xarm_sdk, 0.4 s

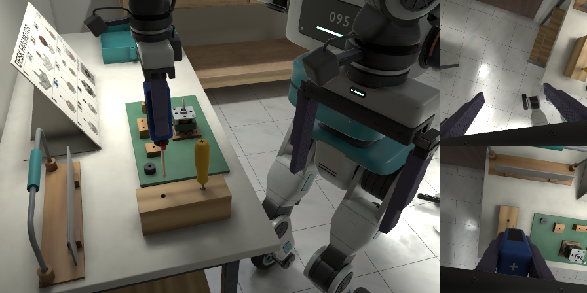R 546 -84 242, -2 0 -100, -43 -90 1, 42. L 505 270 302, 0 0 -100, 0 -100 0, 128. Base. Camera 875 441 652, -54 -59 -61, -75 66 3
right.set_servo_cartesian([546.4, -83.8, 241.6, 179.4, 0.7, -25.3])
right.set_gripper_position(278)
left.set_servo_cartesian([504.9, 269.9, 301.6, -179.9, 0.0, 0.0])
left.set_gripper_position(850)
base.move(0.0, 0.0, 0.0)

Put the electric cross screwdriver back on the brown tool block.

right.set_servo_cartesian([561.2, -68.2, 242.1, 180.0, 0.0, -25.5])
right.set_gripper_position(212)
left.set_servo_cartesian([504.5, 270.0, 301.5, -180.0, 0.0, 0.0])
base.move(-0.1, 0.0, 0.0)
